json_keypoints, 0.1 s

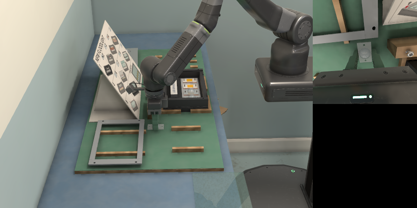R 596 283 25, 0 0 -100, -2 -100 0, 33. Base. Camera 557 1758 932, 2 -87 -49, -100 -1 -3
{"arm": {"points": [595.7, 283.4, 145.3, 596.2, 309.8, 25.3, 595.1, 256.8, 25.4]}, "base": [0.0, 0.0, 0.000]}

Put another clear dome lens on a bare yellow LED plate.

{"arm": {"points": [595.9, 283.3, 149.3, 596.2, 307.3, 29.3, 595.2, 259.2, 29.3]}, "base": [0.0, 0.2, 0.000]}
